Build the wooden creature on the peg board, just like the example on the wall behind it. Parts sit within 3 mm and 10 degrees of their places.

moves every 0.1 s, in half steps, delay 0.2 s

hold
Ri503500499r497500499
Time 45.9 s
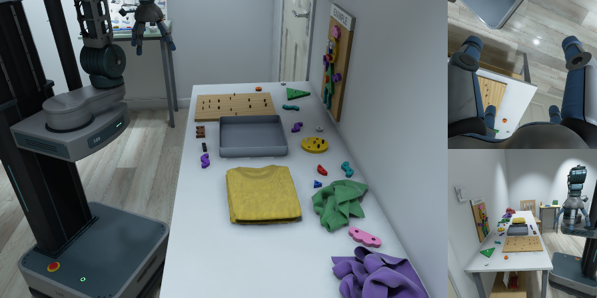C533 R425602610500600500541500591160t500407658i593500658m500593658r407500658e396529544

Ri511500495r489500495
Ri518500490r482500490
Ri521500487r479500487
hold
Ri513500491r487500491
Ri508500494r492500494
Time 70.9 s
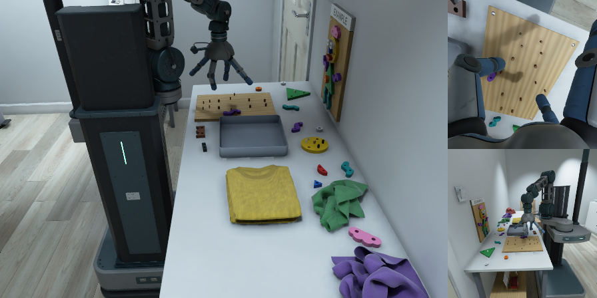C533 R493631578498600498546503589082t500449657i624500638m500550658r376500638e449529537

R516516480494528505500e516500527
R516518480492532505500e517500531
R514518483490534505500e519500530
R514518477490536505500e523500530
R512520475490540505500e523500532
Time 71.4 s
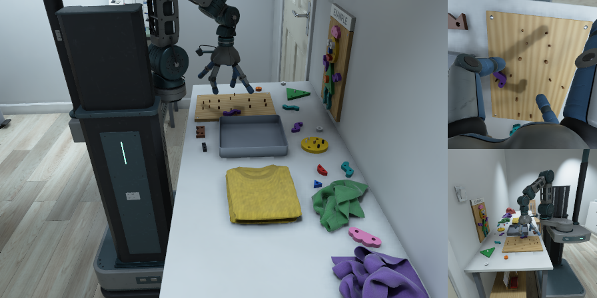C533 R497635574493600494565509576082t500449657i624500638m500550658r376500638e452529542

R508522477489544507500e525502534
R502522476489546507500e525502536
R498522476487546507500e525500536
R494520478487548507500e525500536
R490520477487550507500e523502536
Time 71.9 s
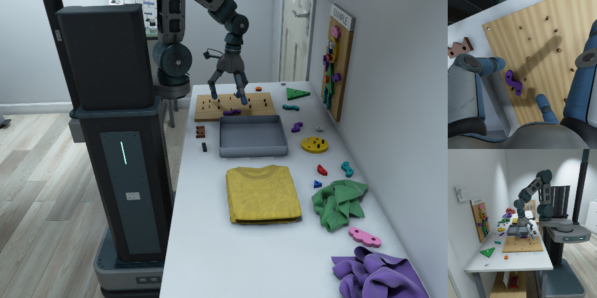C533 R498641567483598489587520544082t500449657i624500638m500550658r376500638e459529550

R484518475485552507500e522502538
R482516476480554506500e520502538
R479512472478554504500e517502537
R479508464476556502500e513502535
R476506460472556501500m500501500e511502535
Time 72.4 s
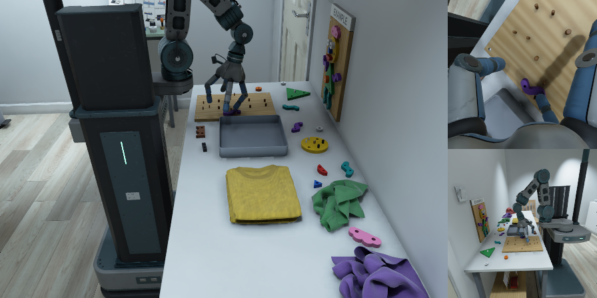C533 R494646560470594486595529491081t500449657i624500638m500550658r376500638e466530562

R474502460472550501500e509504535
R475498468478540500500e503502534
R482498482486528497500e499502534
R494500499496514496500e497502532
R507502511508498495500e495502531
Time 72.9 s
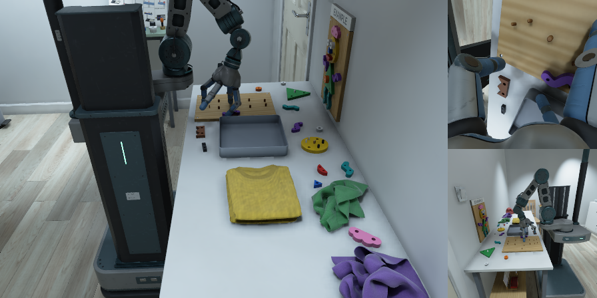C533 R488646551464591481584523450082t500449657i624500638m500550658r376500638e468530569

R518504520515482493500e491502529
R526502524521472490500e486500527
R528500526521468488500e482500526
R528498522519468486500e480500524
R528498516517470484500e480502522
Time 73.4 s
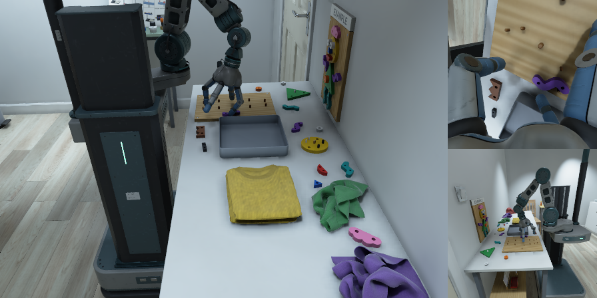C533 R492647555471595488590523462082t500449657i624500638m500550658r376500638e466531576

R525496512515470485500e480502518
R521494508513472485500e479500516
R518492504511474485500e479500514
R514492501509476487500e481502512
R512492499505478490500e481502510
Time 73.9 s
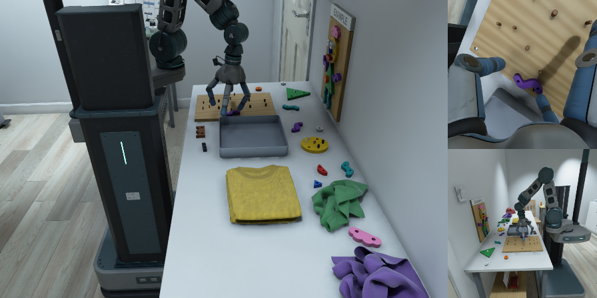C533 R499646559486599496599513490082t500449657i624500638m500550658r376500638e461531581

R510494499503482490500e483500508
R508494499503484490500e485500507
R506494497503486492500e486500505
R504494496501488494500
R504496496501490494500
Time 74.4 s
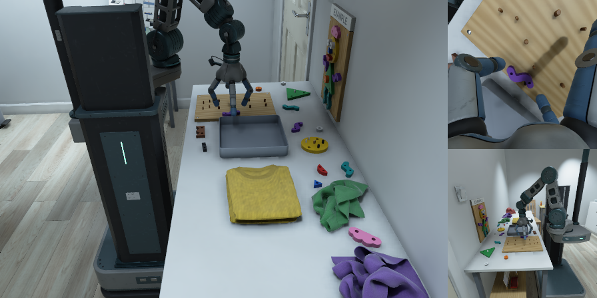C533 R502644559496600499600504509082t500449657i624500638m500550658r376500638e456531584

R502496498
R500498500500498498500
hold
R500500500
hold
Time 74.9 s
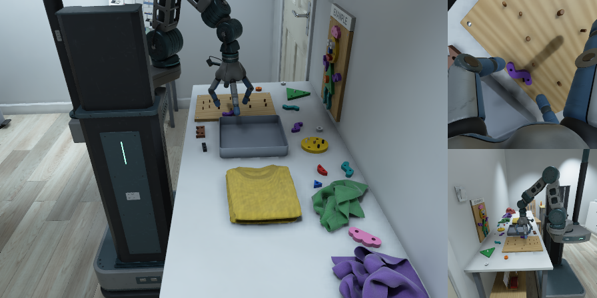C533 R503643559500600500599500515082t500449657i624500638m500550658r376500638e454531584

hold
R500502496500498500500
R497506492500496500500
R495512492
R495518494500498500500
R498528498
R500534500
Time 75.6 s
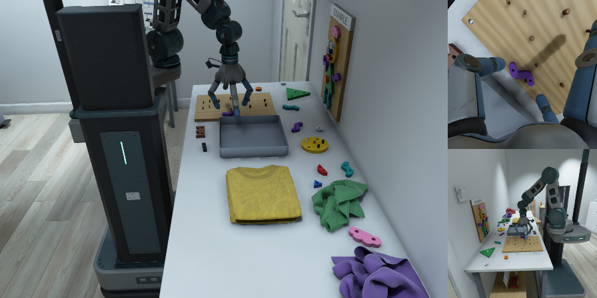C533 R502646557500600500599500517082t500449657i624500638m500550658r376500638e455532583

R500532500
R500524500
R500514500
hold
hold
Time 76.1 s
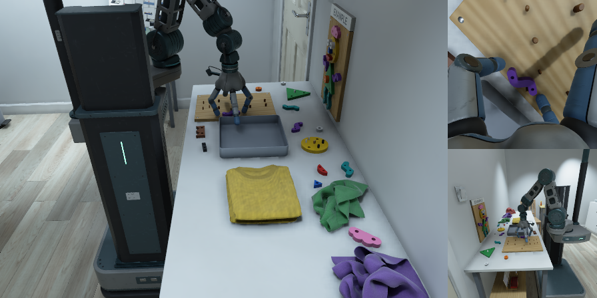C533 R502652557500600500598500517082t500449657i624500638m500550658r376500638e460533581

R500500500t500505500m500495500
hold
hold
Rt500504500m500495500
Rt500504500m500495500
Rt500504500m500495500
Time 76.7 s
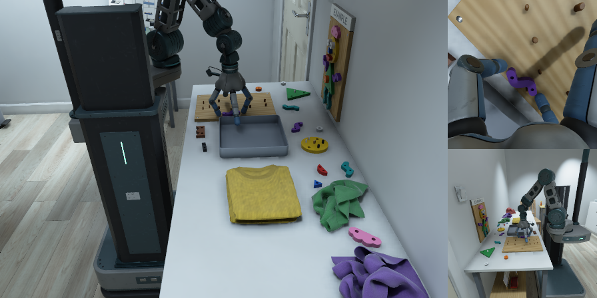C533 R502652557500600500598500517074t500454657i624500638m500547657r376500638e460533580

Rt500504500m500495500
Rt500499500m500499500
Rt500502500m500495499
Rt500505499i497500503m500490498r503500503
Rt500508498i493500506m500488497r507500506
R500492500t500508498i493500506m500488497r507500506
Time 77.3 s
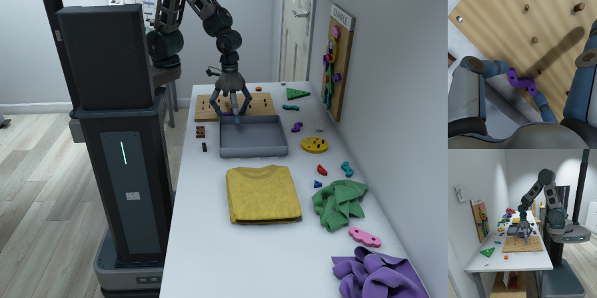C533 R502652557500600500598500517068t500457657i624500638m500544658r376500638e460533580

R500478500500504500500i493500506r507500506
R500466500500516500500i493500505r507500505
R500464500500536500500i493500505r507500505
R502464500500554500500i493500505r507500505
R502462502500566500500i493500505r507500505
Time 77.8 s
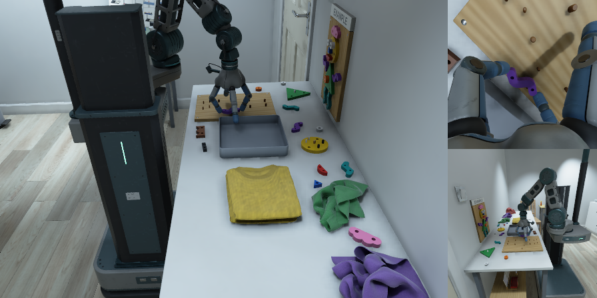C533 R502648557500600500599500513065t500459657i616500645m500542657r385500646e457532582

R503462506500574500500i493500505r507500505
R505466508500576500500i495500503r504500502
R507480509500574500500i499500500r500500499
R509500513502572500500i502500499r497500498
R509516513502570500500i499500500
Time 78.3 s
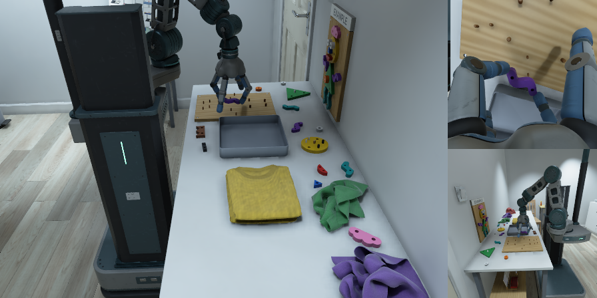C533 R503639558500600500589500455065t500459657i606500652m500542657r394500652e451531586

R507528509500570500500i497500502r503500502
R505532506500564500500i499500501r503500502
R500532502500552500500i498500501r502500501
R500526500500536500500i500500499
R500522500500520500500i502500499
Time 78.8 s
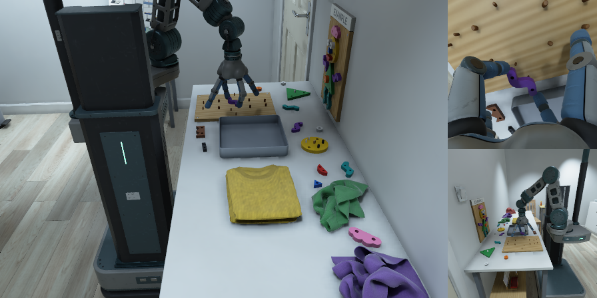C533 R504643561500600500545500411065t500459657i604500653m500542657r394500652e455532585

R500514500500510498500i499500500r502500501
R500506500i496500502r503500502
Ri499500501
Ri497500501r502500501
Rr500500499
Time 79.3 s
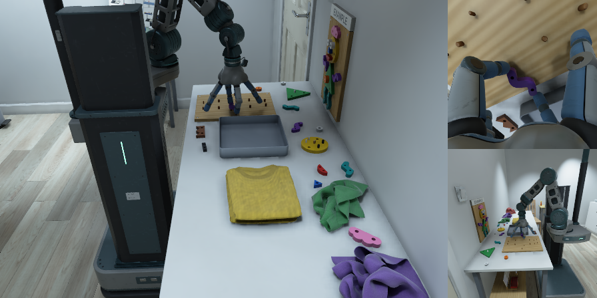C533 R504648561500600500527500404065t500459657i603500653m500542657r395500653e457533584

Ri501500499r499500499
R500502504i498500501r501500500
R501506506i496500502r505500502
R500508504i496500502r505500502
R500510500r505500502
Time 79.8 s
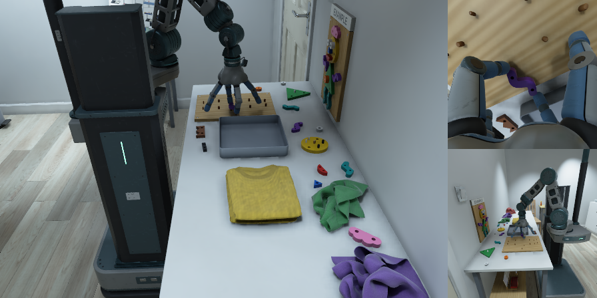C533 R504648561500600500527500404065t500459657i602500654m500542657r397500653e457533584

R500512500
R498512500
R500512500
R500512500
R500508500
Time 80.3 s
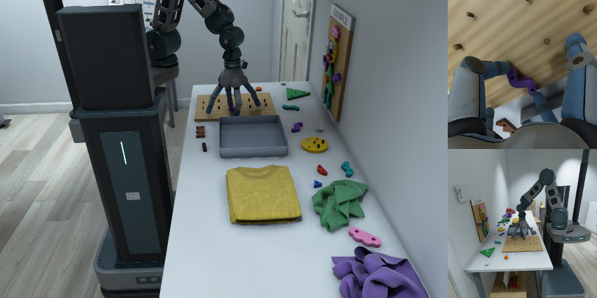C533 R504651561500600500527500404065t500459657i598500656m500542657r402500655e459533583

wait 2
Rt500505499i499500500m500492498
Rt500501500m500498500
Rt500499500i501500500m500501500
Rt500496500i501500500m500503500
Rt500495500m500505500
hold
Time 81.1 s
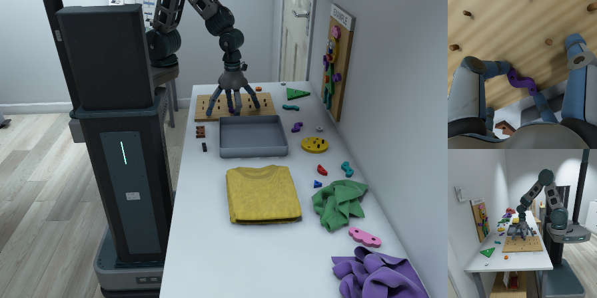C533 R504652561500600500527500404067t500458657i598500656m500543658r403500655e460534583

Rt500497500i509500495r490500495
Ri517500489r485500492
R500496500i518500488r481500488
R500484500500498500500t500499500i517500488r483500488
R504470502500494500500r488500491
